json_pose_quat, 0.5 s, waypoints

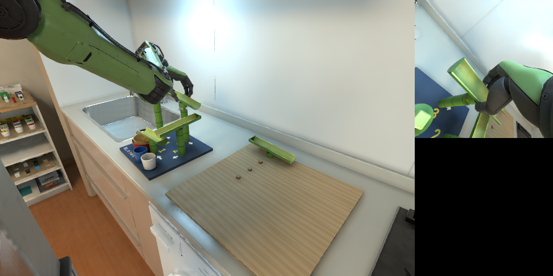R 430 -595 230, -34 -8 -94, 20 -98 1, 37, tips 15 21 124, 21 72 125, 4 75 125, -12 67 121. Base. Camera -444 -255 532, 78 -41 -48, -48 -88 -3
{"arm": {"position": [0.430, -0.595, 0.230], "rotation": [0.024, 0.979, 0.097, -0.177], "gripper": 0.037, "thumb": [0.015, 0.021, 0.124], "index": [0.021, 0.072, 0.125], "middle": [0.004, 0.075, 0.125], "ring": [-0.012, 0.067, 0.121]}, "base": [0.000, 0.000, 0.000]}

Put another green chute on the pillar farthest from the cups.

{"arm": {"position": [0.429, -0.595, 0.216], "rotation": [0.024, 0.979, 0.099, -0.177], "gripper": 0.022, "thumb": [0.018, 0.055, 0.113], "index": [0.021, 0.052, 0.119], "middle": [0.004, 0.063, 0.121]}}
